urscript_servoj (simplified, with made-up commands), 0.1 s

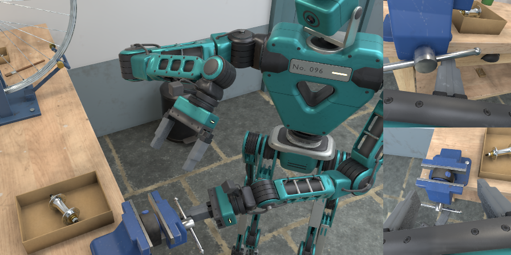R joints 88 58 -69 128 -125 106 83, 469 -275 244, 64 -30 -71, -43 -90 0, 94. L joints 26 -11 -49 78 35 -31 159, 471 -246 33, 44 -85 -28, -89 -46 1, 0. Torso joints 216. Camera 1047 -21 841, -73 -26 -64, -33 94 -1
right: servoj([1.5420, 1.0092, -1.1963, 2.2352, -2.1819, 1.8559, 1.4520])
right: rq_move(0)
left: servoj([0.4583, -0.1842, -0.8497, 1.3642, 0.6080, -0.5448, 2.7665])
left: rq_move(255)
set_torso([0.216])

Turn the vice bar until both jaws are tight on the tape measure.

right: servoj([1.5420, 1.0090, -1.1964, 2.2395, -2.1825, 1.8580, 1.4556])
left: servoj([0.5319, -0.1829, -0.7987, 1.4396, 0.6502, -0.6532, 2.7793])
left: rq_move(252)
set_torso([0.217])
